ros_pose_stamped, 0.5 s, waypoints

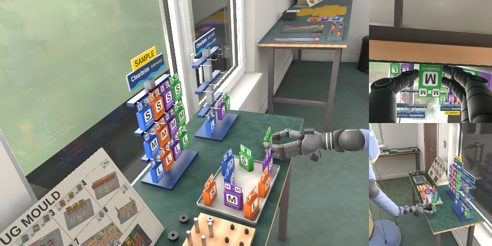R 674 -387 33, 96 21 -20, -21 98 1, 50, tips 0 -37 176, 15 36 178, -15 36 178. Base. Camera 325 494 692, 57 -65 -50, -80 -59 -13
pose: {position: {x: 0.6740, y: -0.3869, z: 0.0334}, orientation: {x: -0.079, y: 0.770, z: 0.070, w: 0.629}}
gripper: {position: 0.0496}
thumb: {thumb_x: 0.0000, thumb_y: -0.0365, thumb_z: 0.1763}
index: {index_x: 0.0152, index_y: 0.0356, index_z: 0.1779}
middle: {middle_x: -0.0152, middle_y: 0.0356, middle_z: 0.1782}
base: {forward: 0.0000, left: 0.0000, turn_left: 0.000}

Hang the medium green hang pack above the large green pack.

pose: {position: {x: 0.7319, y: -0.4312, z: 0.0834}, orientation: {x: -0.083, y: 0.806, z: 0.061, w: 0.583}}
gripper: {position: 0.0346}
thumb: {thumb_x: 0.0000, thumb_y: -0.0296, thumb_z: 0.1748}
index: {index_x: 0.0152, index_y: 0.0298, index_z: 0.1769}
middle: {middle_x: -0.0152, middle_y: 0.0287, middle_z: 0.1772}
base: {forward: 0.0001, left: 0.0001, turn_left: 0.001}
